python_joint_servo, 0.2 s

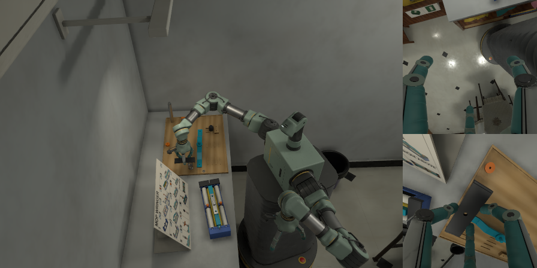R joints 106 55 -108 95 -113 101 -68, 506 -354 139, 1 0 -100, -27 -96 0, 44, tips 0 -33 147, 24 15 146, -24 15 146. L joints 154 76 -110 130 -108 145 -89, 253 360 329, 0 0 -100, 0 -100 0, 142, tips 0 82 147, 71 -41 147, -71 -41 147. Torso joints 301. Base. Camera 718 919 1624, -18 -68 -71, -95 30 -6
right.servo_j([1.848, 0.967, -1.884, 1.662, -1.976, 1.767, -1.184])
right.gripper.move(0.044)
right.move_thumb(0.000, -0.033, 0.147)
right.move_index(0.024, 0.015, 0.146)
right.move_middle(-0.024, 0.015, 0.146)
left.servo_j([2.685, 1.321, -1.921, 2.266, -1.890, 2.539, -1.552])
left.gripper.move(0.142)
left.move_thumb(0.000, 0.082, 0.147)
left.move_index(0.071, -0.041, 0.147)
left.move_middle(-0.071, -0.041, 0.147)
torso.move(0.301)
base.move(0.000, 0.000, 0.000)

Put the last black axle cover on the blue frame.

right.servo_j([1.874, 0.925, -1.838, 1.866, -1.976, 1.812, -0.981])
right.gripper.move(0.029)
right.move_thumb(0.000, -0.025, 0.145)
right.move_index(0.024, 0.010, 0.145)
right.move_middle(-0.024, 0.010, 0.145)
